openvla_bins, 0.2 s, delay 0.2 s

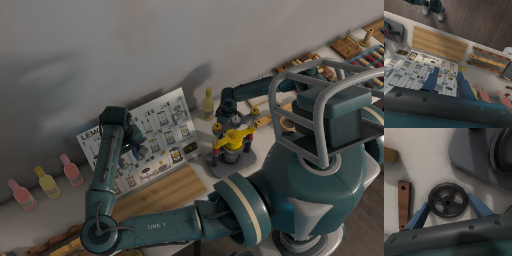R 143 3 1607, 1 58 81, -43 74 -52, 90. L -196 96 1152, 1 58 81, -81 49 -34, 42. Base. Camera 1321, -1 -58 -81

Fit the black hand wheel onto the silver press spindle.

128 111 105 128 129 130 182 128 128 128 128 128 128 98 128 128 128
